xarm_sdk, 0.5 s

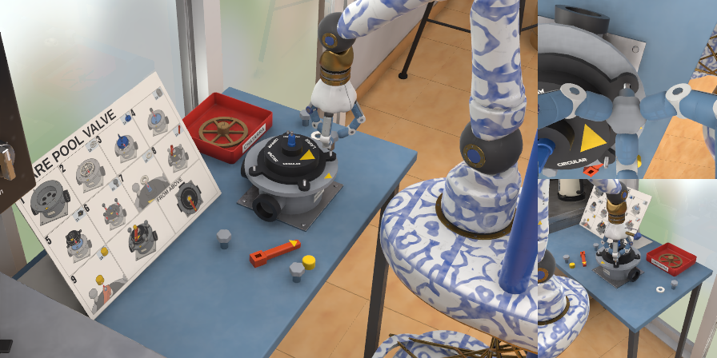R 380 0 142, 0 0 -100, -95 30 0, 24, tips 0 -21 131, 17 9 132, -17 9 131. Base. Camera -188 1262 1195, 38 -66 -64, -87 -49 0
arm.set_servo_cartesian([380.4, 0.2, 141.7, 179.9, -0.2, -107.7])
arm.set_gripper_position(142)
arm.move_thumb(0.0, -21.1, 131.4)
arm.move_index(17.4, 9.1, 131.7)
arm.move_middle(-16.5, 9.1, 131.3)
base.move(0.0, 0.0, 0.0)

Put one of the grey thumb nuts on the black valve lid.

arm.set_servo_cartesian([380.4, -0.6, 133.9, 179.9, -0.2, -107.7])
arm.set_gripper_position(56)
arm.move_thumb(0.0, -15.7, 128.8)
arm.move_index(8.8, 2.8, 126.5)
arm.move_middle(-7.5, 4.5, 125.5)
base.move(0.0, -0.1, 0.0)
